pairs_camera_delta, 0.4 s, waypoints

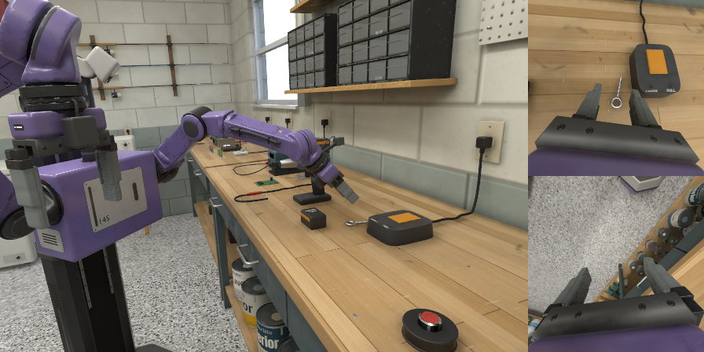R -248 37 425, 6 97 25, 45 -25 86, 94. L 245 53 920, 70 66 27, 13 25 -96, 50. Camera 383, -6 -97 -25

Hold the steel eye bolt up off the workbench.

R: position x=+0 y=+0 z=+0 | L: position x=+14 y=+22 z=-2 rotation rx=-0.1 ry=+2.0 rz=-0.5
